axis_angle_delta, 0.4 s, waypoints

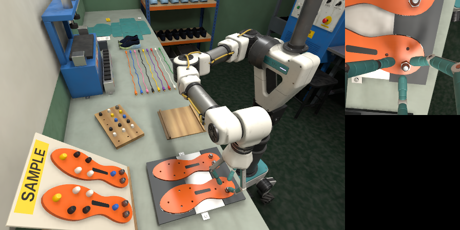R 449 237 904, -1 0 -100, -83 56 1, 28, tips 0 -21 199, 18 10 200, -18 10 199. Base. Camera 777 452 1529, -34 -66 -67, -90 44 2

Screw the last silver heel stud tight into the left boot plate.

position: 5.2 -13.5 1.4; rotation: 0.01 0.00 1.00 30.1; gripper: 2.8; thumb: 0.0 0.0 0.0; index: 0.0 0.0 0.0; middle: 0.0 0.0 0.0
base: 0.0 0.0 0.0
